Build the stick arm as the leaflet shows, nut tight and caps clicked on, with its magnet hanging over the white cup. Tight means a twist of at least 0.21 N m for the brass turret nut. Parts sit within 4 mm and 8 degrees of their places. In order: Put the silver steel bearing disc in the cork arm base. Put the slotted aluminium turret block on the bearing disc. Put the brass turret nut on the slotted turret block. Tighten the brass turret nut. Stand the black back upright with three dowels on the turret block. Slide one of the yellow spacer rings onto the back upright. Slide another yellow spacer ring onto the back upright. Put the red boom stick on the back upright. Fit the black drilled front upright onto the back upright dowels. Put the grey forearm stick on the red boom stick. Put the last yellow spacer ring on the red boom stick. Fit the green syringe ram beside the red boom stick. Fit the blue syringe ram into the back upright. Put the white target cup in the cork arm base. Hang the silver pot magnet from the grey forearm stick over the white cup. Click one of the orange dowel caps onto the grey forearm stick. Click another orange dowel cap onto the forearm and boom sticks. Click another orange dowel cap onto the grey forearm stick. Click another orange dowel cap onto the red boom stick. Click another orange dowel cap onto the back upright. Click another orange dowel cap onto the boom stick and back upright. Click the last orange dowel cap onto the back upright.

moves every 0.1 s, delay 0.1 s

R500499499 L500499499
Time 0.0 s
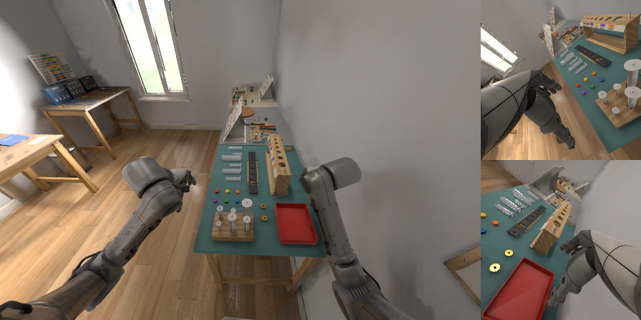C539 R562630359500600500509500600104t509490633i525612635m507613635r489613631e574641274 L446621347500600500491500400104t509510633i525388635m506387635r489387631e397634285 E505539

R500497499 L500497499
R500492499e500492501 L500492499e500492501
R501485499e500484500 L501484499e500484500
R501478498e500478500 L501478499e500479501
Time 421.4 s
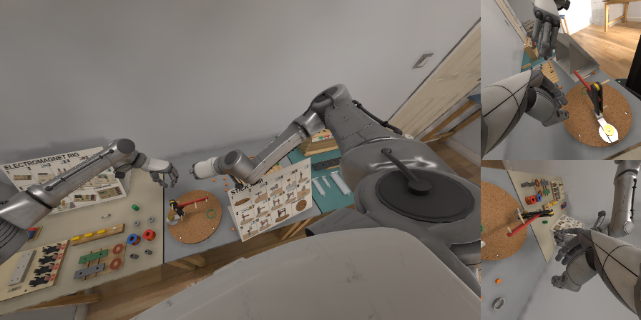C552 R458646351478572565405500468033t515526634i526574635m506575635r489543571e566574356 L416662342506598480404500473010t516463634i525436635m507436635r489435631e366590267 E476552

B539494500
B531495500
B522496500
B512498500
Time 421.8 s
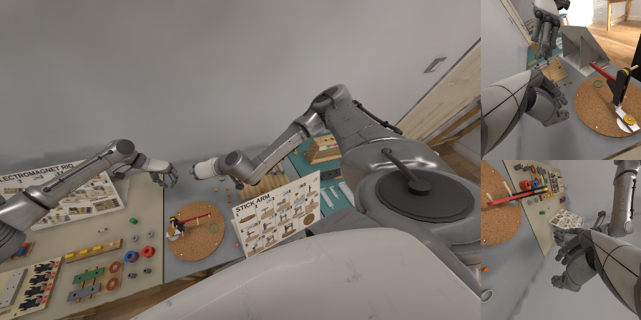C552 R458646350478572565405500468033t515526634i526574635m506575635r489543571e567574355 L416662341506598480404500473010t516463634i525436635m507436635r489435631e366590265 E476552

hold
hold
hold
hold
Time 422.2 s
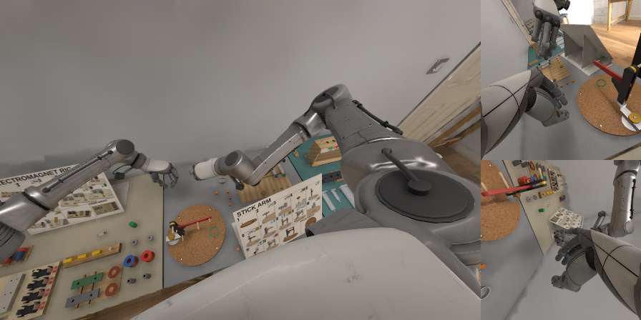C552 R458646350478572566405500468033t515526634i526574635m506575635r489543571e567574356 L416662341506598480404500473010t516463634i525436635m507436635r489435631e365590267 E476552

hold
hold
hold
hold
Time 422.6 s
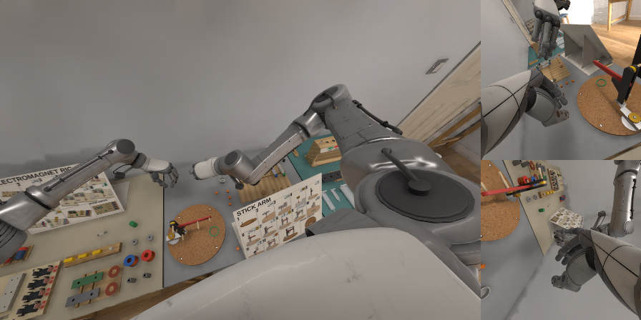C552 R458646350478572565405500468033t515526634i526574635m506575635r489543571e567574356 L416662341506598480404500473010t516463634i525436635m507436635r489435631e366590267 E476552

hold
R502501500499500500500i500501500
R508510508493500498500t500499500i500502500m500502500
R516520516487501496500
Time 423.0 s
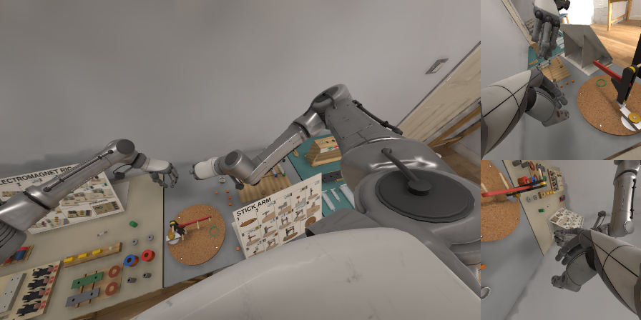C552 R458646351478573565405500468033t515526634i526575635m506575635r489543571e567574356 L416662341506598480404500473010t516463634i525436635m507436635r489435631e365590267 E476552

R524529522484501495500
R528534525483501494500
R529536527483501494500
R528536527483501494500
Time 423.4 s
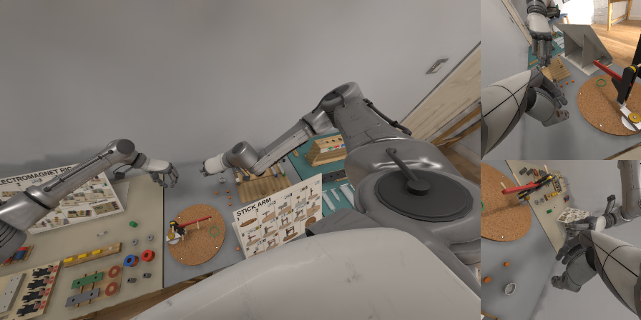C552 R469661360485588545405500469035t514525634i526576635m506577635r489543571e574571354 L416662341506598480404500473010t516463634i525436635m507436635r489435631e365590267 E476552

R528537527482501494500
R528537527482501494500
R528537527483501495500
R528538526484501495500
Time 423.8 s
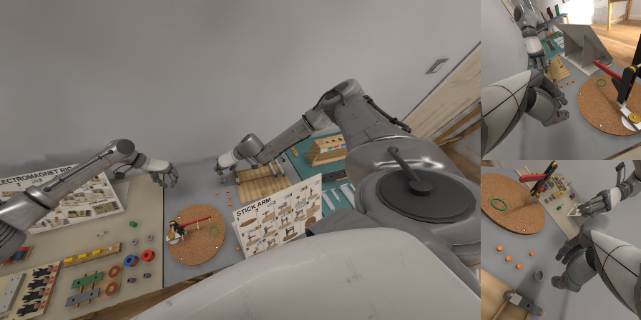C552 R480676369492597524405500470036t514525634i526576635m506577635r489543571e572570356 L416662341506598480404500473010t516463634i525436635m507436635r489435631e365590267 E476552

R524541522485501494500
R518543517487501495500e461531500
R509540510492500497500e470536493
R504533502497500498500
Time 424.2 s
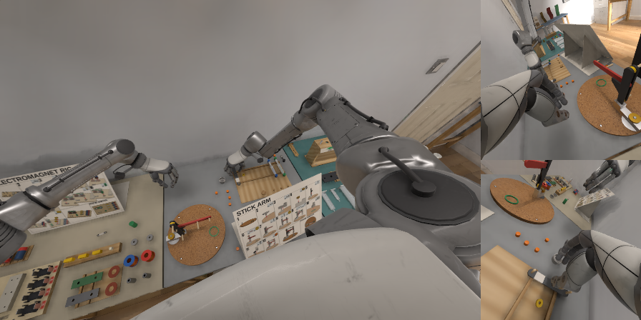C552 R490693379499600501404499471036t514525634i526576635m506577635r489543571e559576356 L416662341506598480404500473010t516463634i525436635m507436635r489435631e365590266 E476552

R501518499
R500506498
hold
hold
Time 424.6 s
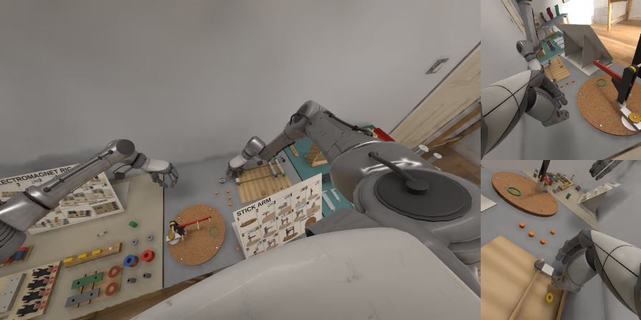C552 R491703379500600498404500471036t514525634i526576635m506577635r489543571e555585354 L416662341506598480404500473010t516463634i525436635m507436635r489435631e365590266 E476552

R500499499500500500500
hold
hold
hold
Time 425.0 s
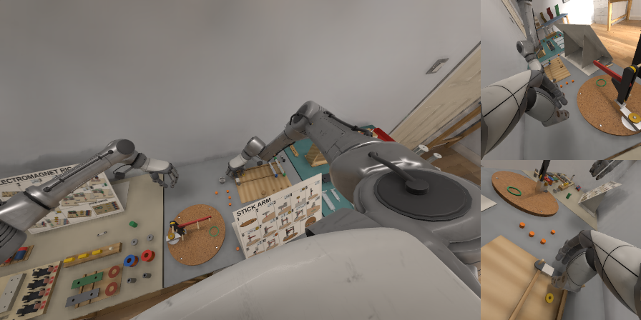C552 R491703379501600498404500471036t514525634i526576635m506577635r489543571e554585354 L416662341506598480404500473010t516463634i525436635m507436635r489435631e365590266 E476552

hold
hold
R500498499
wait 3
R500506499
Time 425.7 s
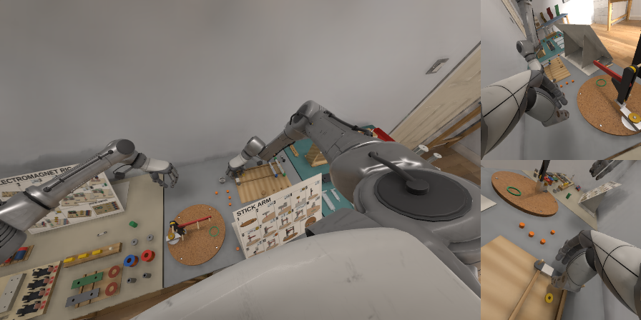C552 R491703379501600498404500471036t514525634i526576635m506577635r489543571e554585354 L416662341506598480404500473010t516463634i525436635m507436635r489435631e365590266 E476552

R500512499
R500513499
R501511499500499500500
R501509499
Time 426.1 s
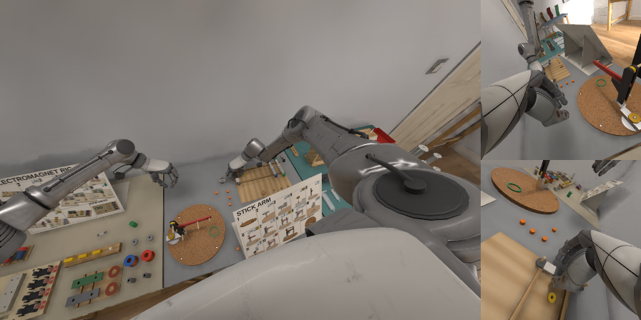C552 R491707380500600498404500471036t514525634i526576635m506577635r489543571e552589353 L416662341506598480404500473010t516463634i525436635m507436635r489435631e365590266 E476552

R500507499
hold
hold
R500499498
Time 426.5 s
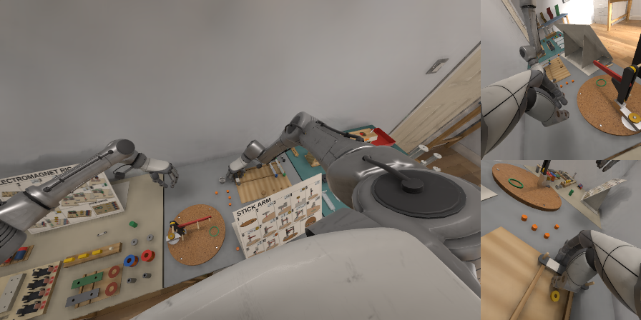C552 R491711380501600498404500470036t514525634i526576635m506577635r489543571e551593351 L416662341506598480404500473010t516463634i525436635m507436635r489435631e365590266 E476552

hold
Rt500502500i500499500m500498500
Rt501505500i500495500m500495500
Rt501505500
Rt501505500i500495500m500495500
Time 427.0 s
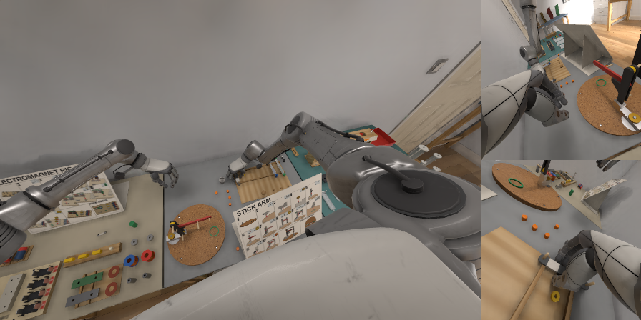C552 R491711380501600498404500471030t515528634i526574635m506574635r489543571e551593351 L416662341506598480404500473010t516463634i525436635m507436635r489435631e365590266 E476552

Rt501504500i500495500m500495500
Rt501504500i500495500m500495500
Rt501504500i500495500m500495500
Rt501504500i500495500m500495500
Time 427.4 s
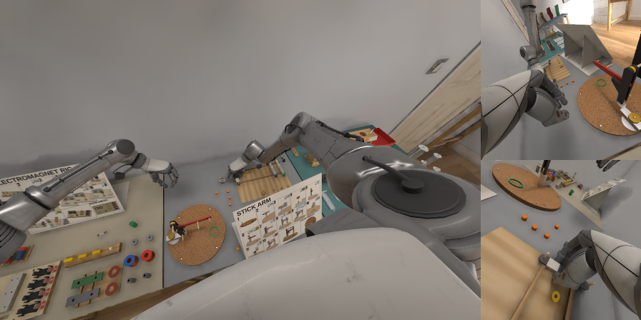C552 R491711380501600498404500471018t516533634i526567636m506568636r489543571e551593351 L416662341506598480404500473010t516463634i525436635m507436635r489435631e365590266 E476552

Rt500501500i500499500m500499500
Rt501511496i499495498m500495497r500500499
Rt502522492i498491496m500491495r500500497
Rt503528489i497487495m500487494
Rt503527489r500500497
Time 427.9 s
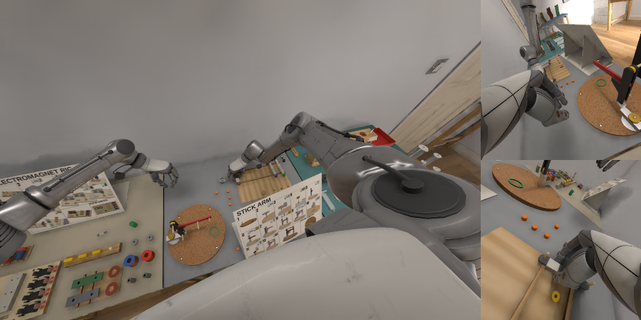C552 R491711380501600498404500471015t516535634i526566635m507566635r489543569e551593351 L416662341506598480404500473010t516463634i525436635m507436635r489435631e365590266 E476552

Rt502526490i498487495r500500497
Rt502526490r500500497
Rt502525490i498486495r500500497
R501495499t502526490i498487496r500501497
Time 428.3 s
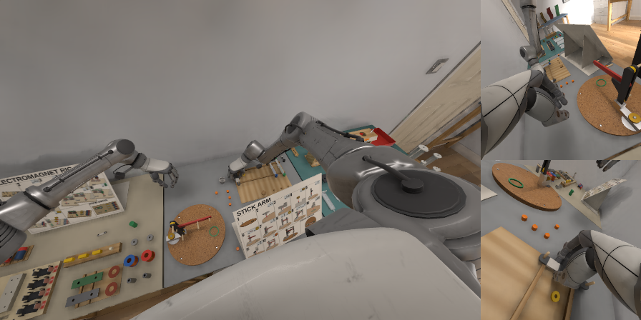C552 R491711380501600498404500471014t516535634i526566635m507566635r489543566e551593351 L416662341506598480404500473010t516463634i525436635m507436635r489435631e365590266 E476552

R501490499t502526490r500501497
R500482499t502526490r500501497
R500478498t502526490r500501498
R500484499t502526490
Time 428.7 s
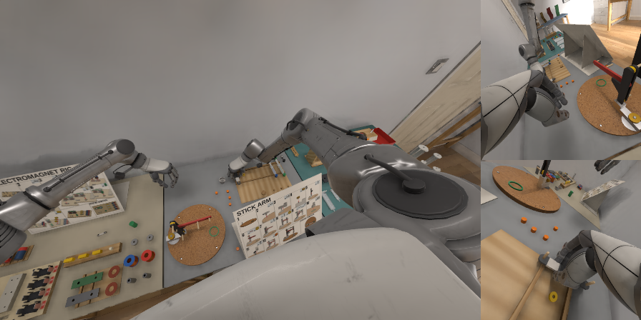C552 R491707380501600498404500471014t516535634i526566635m508566635r489544562e553589353 L416662341506598480404500473010t516463634i525436635m507436635r489435631e365590266 E476552

R501494499t502526490r500502499
Rt502526490
Rt502526490
Rt502526490i498487495m498487494
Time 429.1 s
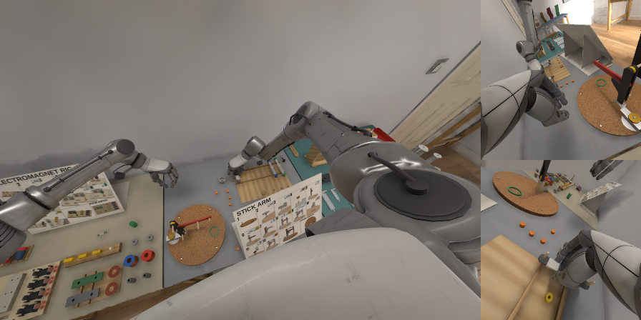C552 R491703380501600498404500471014t516535634i526566635m508566635r489546561e554585354 L416662341506598480404500473010t516463634i525436635m507436635r489435631e365590267 E476552

Rt502526490
R500498498t502526490
Rt502526490
R501496499501500500500t502526490 L502500498
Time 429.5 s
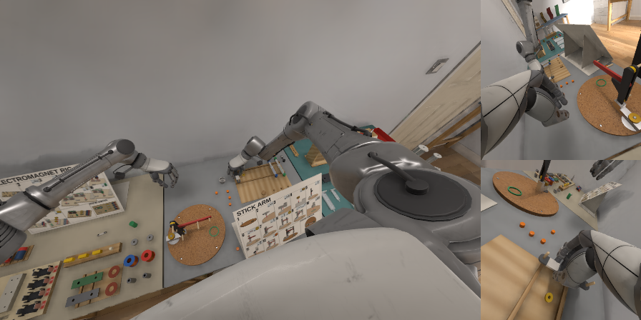C552 R491703380501600498404500471014t516535634i526566635m506566635r489547560e554585354 L416662341506598480404500473010t516463634i525436635m507436635r489435631e365590266 E476552

R502482499503499501500t502526490 L513504493499500500500
R504465500507498502500t502526490 L527508488498500499500
R509453501511498506500t502526490 L538511483497500499500
R513449502513498510500t502526490 L543513481497500499500
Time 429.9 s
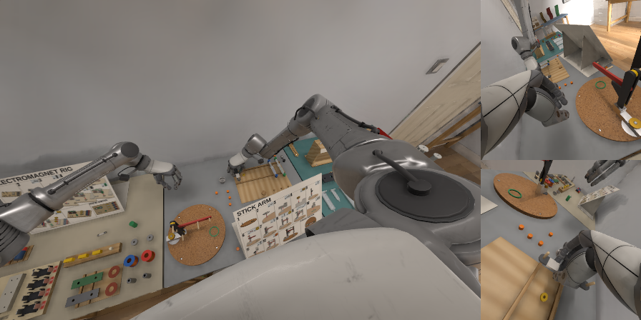C552 R492693380498600506405500469014t516535634i526566635m506566635r489547560e566575356 L424665338507597478404500473010t516463634i525436635m507436635r489435631e367593266 E476552

R515450502513498513500t502526490 L545514480497500499500
R513453500514498514500t502526490 L545514480498500499500
R507458493515498512500t502526490 L543514480498500499500
R500461484516497510500t502526490 L541513479497500499500e513513504
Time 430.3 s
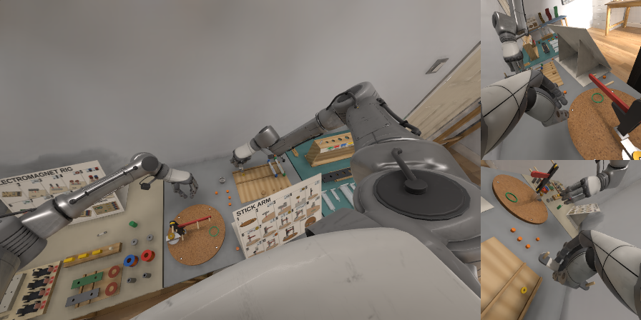C552 R496674382483596523406491466014t516535634i526566635m506566635r489547560e584570351 L440671331507596474404500473010t516463634i525436635m507436635r489435631e370599267 E476552

R493464474517497509500t502526490 L534510473e508511499
R488467467518497508500t502526490 L526507469499500499500e502510492
R484469462519497507500t501526490 L516503471
R481470459519497506500t501526490 L508500477
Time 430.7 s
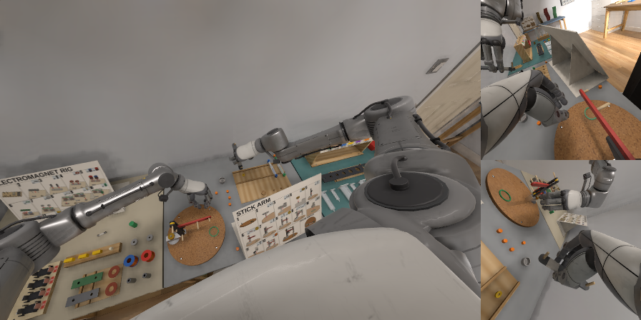C552 R493659373470584545409489459014t516535634i526566635m506566635r489547560e601574339 L455675320508595471404500474010t516463634i525436635m507436635r489435631e373604265 E476552

R479473457519496505500t501526490 L503499487
R477475455519496505500t501526490 L501500495
R476477454519497504500t501526490
R475478453519497504500t501526490
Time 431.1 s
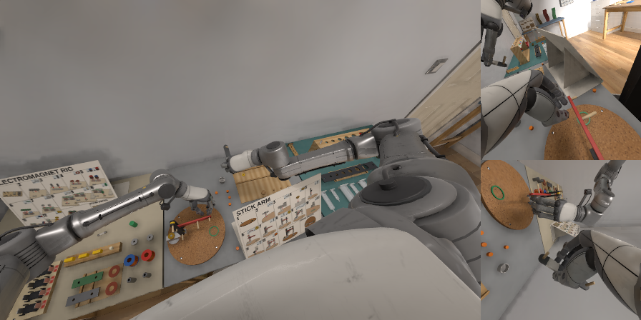C552 R484646357462566565412496453014t516535634i526566635m506566635r489547560e607585332 L457676315508595471404500473010t516463634i525436635m507436635r489435631e372605263 E476552

R475479451519497503500t501526490
R475481450519497503500t501526490
R476484450519498502500t501525490
R478489449519498500500t501525490e463542495
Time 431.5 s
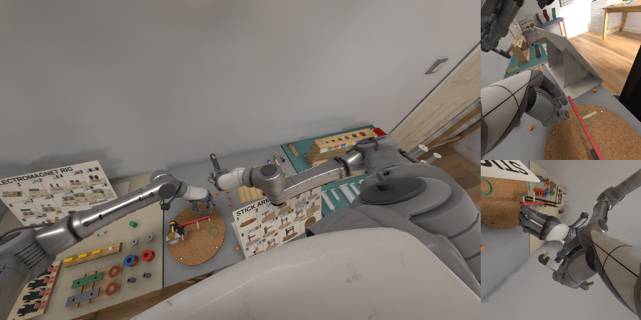C552 R472635335456541580414507449014t516535634i526566635m506566635r489547560e596604328 L457676315508595471404500473010t516463634i525436635m507436635r489435631e372605263 E476552

R480496450519498498500t501525490e459542491
R483503451519499496500t501526490e459543484
R488514453518500493500t501525490e462542477
R493524456516501491500t501525490e468538473
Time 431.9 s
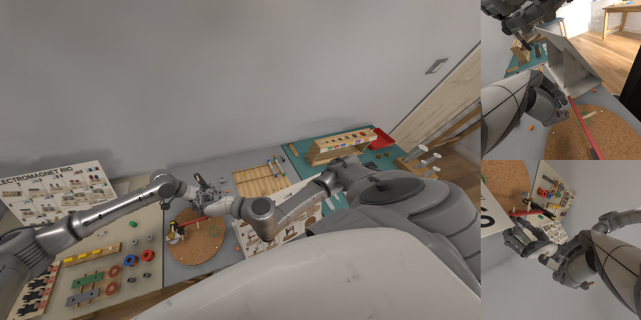C552 R465633317455521587416522451014t516535634i526566635m506566635r489547560e584618324 L457675315508595471404500473010t516463634i525436635m507436635r489435631e372605263 E476552

R499536463514502488500t500525490e477531470
R505544470511503486500t500525490e485525470
R509549477509504486500t500525490e491520472
R512552482507505485500t500525490e493517474
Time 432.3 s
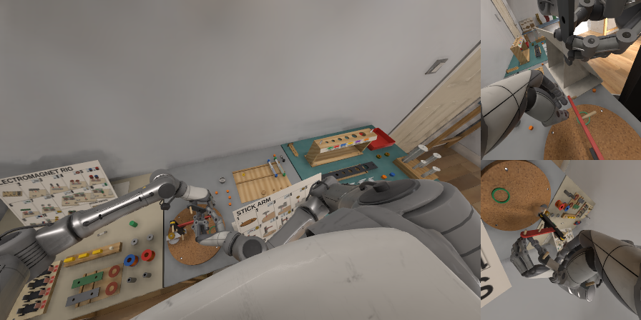C552 R465647302460509591420546461014t516535634i526566635m506566635r489547560e574632312 L457675315508595471404500473010t516463634i525436635m507436635r489435631e372605263 E476552

R512553486507505485500t500525490e493514475
R511553489507505485500t500525490e492513477
R508549498509504486500t500525490e490510483
R505543507510503488500t500525490e489506491
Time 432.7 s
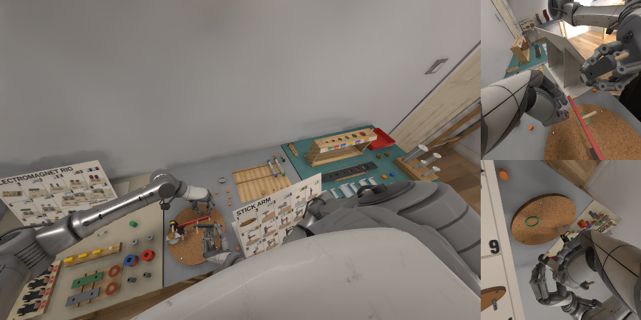C552 R470672296470504595432569475014t516535634i526566635m506566635r489547560e569640299 L457675315508595471404500473010t516463634i525436635m507436635r489435631e372605263 E476552

R500525516506502493500t500525490e492501502
R497508520t500525490e496497511
R497500513499500499500t500525490
R499499504t500525490
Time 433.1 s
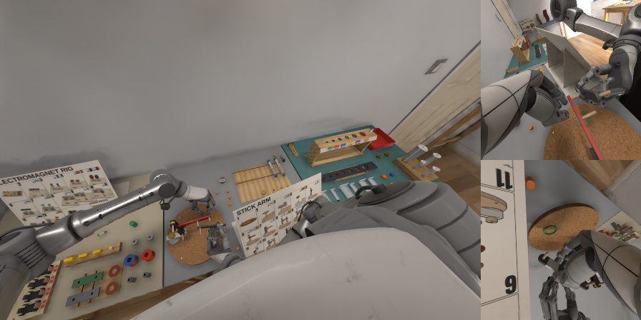C552 R470681302472499596437576483014t516535634i526566635m506566635r489547560e567640300 L457675315508595471404500473010t516463634i525436635m507436635r489435631e372605263 E476552

Rt500525490
Rt499525490
Rt499525490
Rt499525490
